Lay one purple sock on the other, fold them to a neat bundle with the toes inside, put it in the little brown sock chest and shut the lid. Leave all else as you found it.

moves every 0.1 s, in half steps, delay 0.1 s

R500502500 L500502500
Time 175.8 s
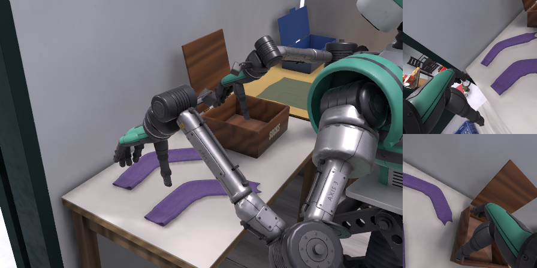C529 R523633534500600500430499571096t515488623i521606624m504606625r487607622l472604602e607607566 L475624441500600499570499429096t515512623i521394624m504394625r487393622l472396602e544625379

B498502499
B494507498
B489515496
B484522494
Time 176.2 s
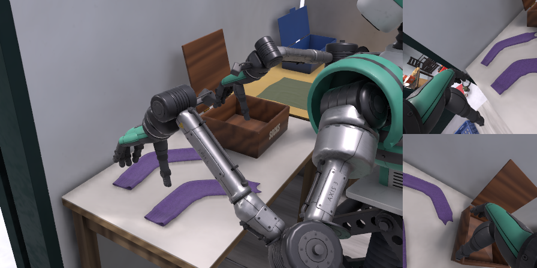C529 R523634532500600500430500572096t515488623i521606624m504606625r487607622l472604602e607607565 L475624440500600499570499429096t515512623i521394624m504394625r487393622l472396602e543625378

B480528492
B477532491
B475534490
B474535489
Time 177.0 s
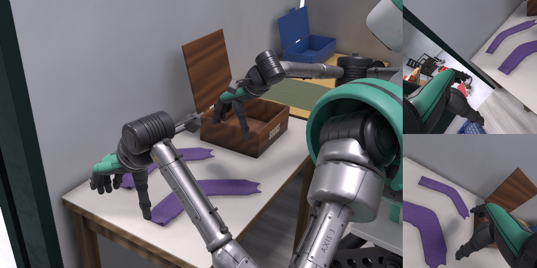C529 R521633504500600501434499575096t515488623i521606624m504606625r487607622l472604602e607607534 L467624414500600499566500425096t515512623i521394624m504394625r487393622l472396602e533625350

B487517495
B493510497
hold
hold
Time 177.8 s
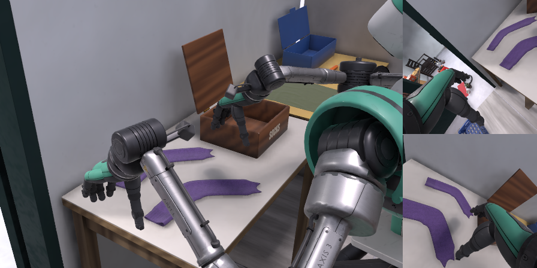C529 R520633498500600500435499576096t515488623i521606624m504606625r487607622l472604602e606607524 L466624409500600499565499424096t515512623i521394624m504394625r487393622l472396602e530625342

hold
hold
hold
Le494516517
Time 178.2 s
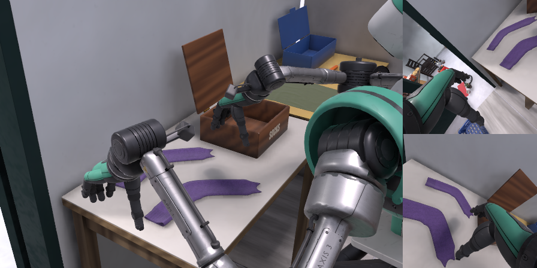C529 R520633498500600500435499576096t515488623i521606624m504606625r487607622l472604602e606607524 L465624409500600499565499424096t515512623i521394624m504394625r487393622l472396602e530625342

L500502500e490532531
Le489534536
Le487532537
R499502503t500504501i500497501m500496500r500496500l500497502 L500502507500502500500t500497501i500503501m500504500r500504500l500503502e487524533
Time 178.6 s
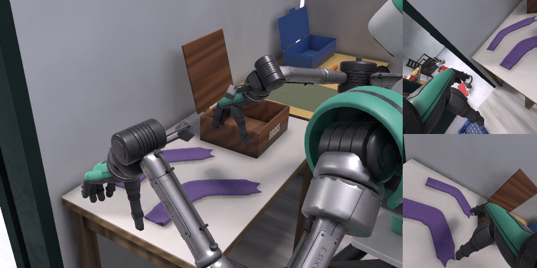C529 R520633498500600500435499576096t515488623i521606624m504606625r487607622l472604602e606607524 L465624409500600499565500424096t515512623i521394624m504394625r487393622l472396602e529630347

R499504505500498500500t500509501i500491501m500491500r500491500l500493504e503490505 L500506521500506500500t500491501i500509501m500509500r500510500l500507504e485510522
R496506514500496500500t500511501i500489501m500488500r500488500l500491504e509480511 L499510538500510500500t500488501i500511501m500512500r500512500l500509504
R492508523500492500500t500513500i500488500m500488500r500488500l501491504e513478515 L496516562500516500500t500489500i500512500m500512500r500512500l501510504
R488510532500490500500t500512500i500489500m500488500r500488500l501492503 L493520585500520500500t500489500i500511500m500512500r500512500l501508503
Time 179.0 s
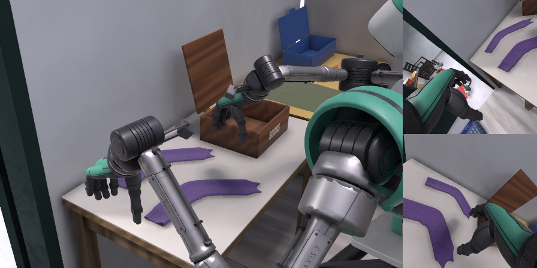C529 R520634500500600501434499575081t515499624i521595626m504595625r488595622l472596607e607605525 L465625415500600499561499421081t515501625i521405626m504405625r488405622l472404607e526633352

R487514537500490500500t500512500i500489500m500488500r500488500l500491502 L494524598500524500500t500488500i500511500m500512500r500512500l500509502
R487512537498488501500t500513500i500489500m500488500r500488500l500488501 L494524602501526502500t500487500i500511500m500512500r500512500l500512501
R490512538498488501500t500512500i500489500m500488500r500488500l500487500 L495524604503526501500t500489500i500511500m500512500r500512500l500513500
R490512538500488500500t500510500i500488500m500488500r500489500l500488500 L495524604503526501500t500490500i500512500m500512500r500511500l500511500
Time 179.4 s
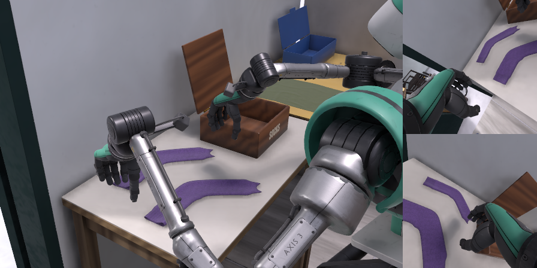C529 R517636508500600500428500569050t515515624i521580626m504580625r488580622l473582609e610604528 L464630435500600498546499411051t515486625i521420626m504420625r488420622l473419609e517627355

R489514536500488500500t500500499i500498500m500499500r500495500l500495500 L492524603503526501500t500491500i500506500m500505500r500505500l500505500
R487514537501488502500t501510498i500494499m500497499r500496500l500497500 L492524603503526501500t500497500i500504500m500504500r500504500l500503500e453484564
R487514537501490502500t500501500i500497500m500497500 L493524605503526501500t500497500i500502500r500502500e461506585
R490514538500490500500t500502501i500497500 L494524607503526501500t500497499i500504499
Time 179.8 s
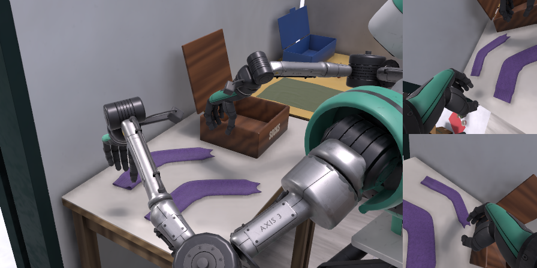C529 R514639516500600501422499562033t516524623i521571625m504573625r488571622l472573609e613604529 L462635457500600498528498404034t515478625i521429626m504429625r488429622l472427609e505620365

R490512538500488500500t500506499i500496499m500498499 L494522607503526501500t500499500i500501500
R487512537500488500500t500499500i500499500m500499500 L496522606503526501500
R486516536498488501500t500499500i500501500 L493526601502526503500
R483524535498486501500m500500501 L489530594502526503500
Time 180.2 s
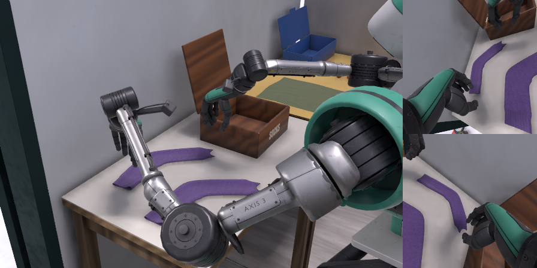C529 R512641524500600500417500555029t515525624i521568625m504570625r488570622l472573609e615604530 L460640479501600499509499400031t515477624i521430626m504430625r488430622l472427609e500623387

R477536532500484500500 L481542575503524501500
R469550530501480502500 L473554557503522501500
R465558527501478502500 L466562540501520502500
R466558524501480502500 L466560529501518502500
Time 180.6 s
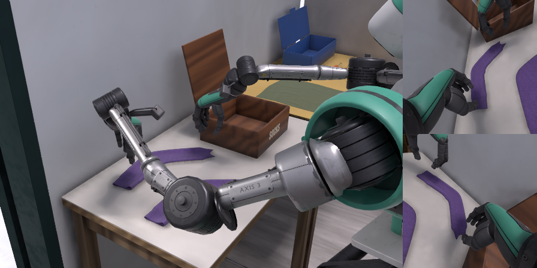C529 R506650531500600500410500543031t515524624i521570625m504570626r488570622l472573609e613606529 L455649494500600499492500400031t515477625i521430626m504430625r488430622l472427609e500622405

R472546516500486500500 L474546519501514502500
R484530509500492500500 L484530512501508502500
R493512504501496502500
hold
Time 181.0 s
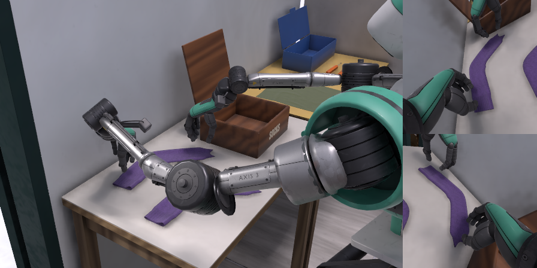C529 R501658534501600500406501535031t515524624i521570625m504570626r488570622l472573609e609608526 L450658498500600500483500401031t515477625i521430626m504430625r488430622l472427609e500619415

hold
hold
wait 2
R499504498 L500504500
hold
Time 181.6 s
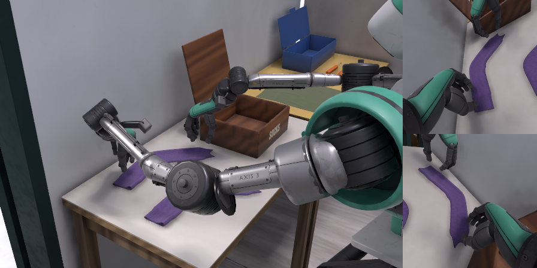C529 R501658534500600500406500534031t515524624i521570625m504570626r488570622l472573609e609608525 L450658498500600500483500401031t515477625i521430626m504430625r488430622l472427609e500619415

hold
hold
R500508500 L499508498
R502522499 L500522496
R502540499 L499540494500502500500
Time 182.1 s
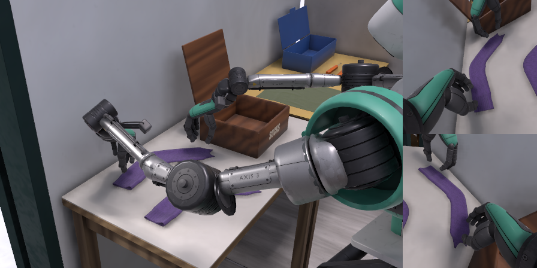C529 R501658534500600500406500534031t515524624i521570625m504570626r488570622l472573609e609609525 L450658497500600500483500401031t515477625i521430626m504430625r488430622l472427609e500619415

R500554500 L499554494
R500556500 L499556494
R500544500 L501544497
R500528500 L501528497
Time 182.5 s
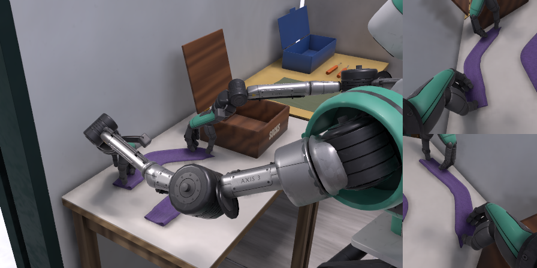C529 R501668534500600500406500534031t515524624i521570625m504570626r488570622l472573609e609612524 L450668496500600500482500402031t515477625i521430626m504430625r488430622l472427609e502622415

R502522499499500498500m500501500 Lt500499500
R500518500t500500501 L497520499i500499500
R500516500t500499501i500501501 L497516499
R500514500t500503500i500499500m500499500r500495500l500494500 L498516501t501496500i500504500m500504500r500504500l500504500
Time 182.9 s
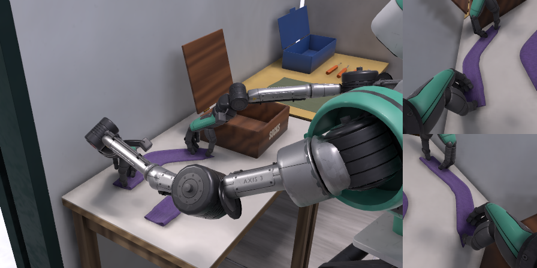C529 R501669534499600500406499534030t515524624i521570625m504569625r488570622l472573609e608613523 L450669496499600501482501402031t514477624i521431625m504431625r488430622l472427609e502622416

R497514499t501509498i500495499m500497500r500494500 L499514503499500498500t501495500i500505500m500505500r500505500l500505500
R493512500t501515496i500492498m500495499l500495500 L500512504i500505500m500505500r500505500l500505500
R493510500 L501512506t501495500i500505500m500505500r500505500l500505500
R493508500t501508498i500495499m500497500r500498500l500498500 L504512507t501495500i500505500m500505500r500505500l500505500
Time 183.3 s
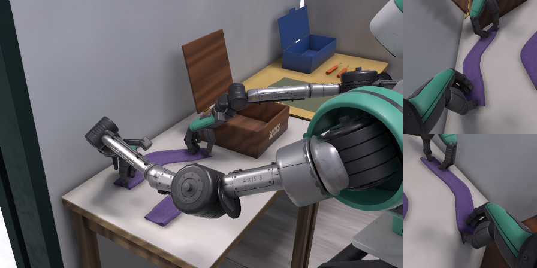C529 R500669534500600500406500534018t515533622i521565624m504566624r488565622l472567609e608613523 L451669497500600500482500402024t514474624i521435625m504435625r488435622l472432609e502622416

R493508500t500504499i500497500r500498500l500497500 L504510507t500495500i500505500m500505500r500505500l500505500
R493508500t500503500i500497500m500499501r500498500 L504510507t500495500i500505500m500505500r500505500l500505500
R492508498t500503500i500498500m500499501r500498500l500497500 L504510507t501494500i500505500m500505500r500505500l500505500
R492508498t500503499i500498500m500499500r500497500l500497500 L502510508t501494500i500505500m500505500r500505500l500505500
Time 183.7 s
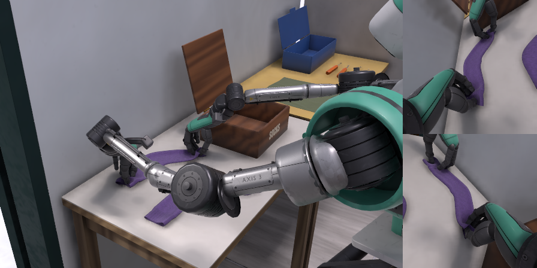C529 R499670534500600500406500535005t516540621i520560623m504561623r488562622l472564609e606613522 L451669498500600500482500402013t514470625i521441625m504441625r488441622l472438609e502622417

R492508498t500504499i500498500m500499500r500497500 L502508508t501494500i500505500m500505500r500505500l500505500
R493508500i500498500m500499501l500498500 L501510506t501493500i500505500m500505500r500505500l501505500
Ri500498500r500498500 Lt501493500i500505500m500505500r500506500l501505500
Rt500505499i500498500m500499501l500498500 L501510502t501492499i500506499m500505500r500506500l500505500
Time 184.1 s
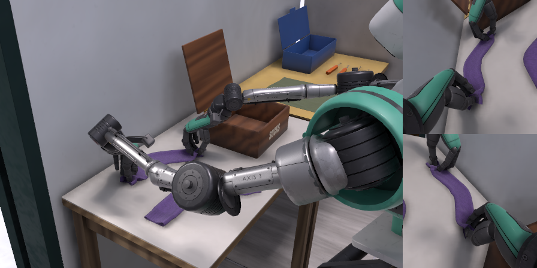C529 R498670533500600500406500534002t516541621i520557623m504559623r488559622l472561609e605612521 L452669500500600500482500402002t514465625i521448626m504448626r488447622l472445609e503622418

Ri500497500r500498500 Lt501491498i500504499m500502499l500505500
Rt501506498m500499500 Lt502484495i500508497m500504498
Rt501507498i500496499m500498500r500498500l501498500 Lt503478492i499511496m500505497
Lt503478492
